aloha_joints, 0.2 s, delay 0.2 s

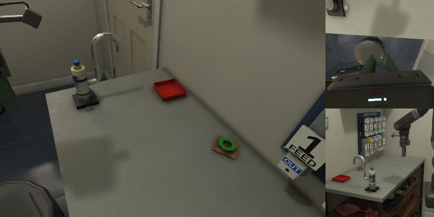R joints 35 17 104 -1 59 -26, 319 -262 226, -1 -1 -100, -14 -99 1, 34. Torso joints 452. Base. Camera 300 -671 481, 58 48 -66, 68 -73 7
[0.606, 0.301, 1.814, -0.009, 1.029, -0.458, 0.30, 0.452, 0.000, 0.000, 0.000]

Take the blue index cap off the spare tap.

[0.363, 0.351, 1.767, -0.005, 1.027, -0.168, 0.30, 0.452, 0.000, 0.000, 0.000]
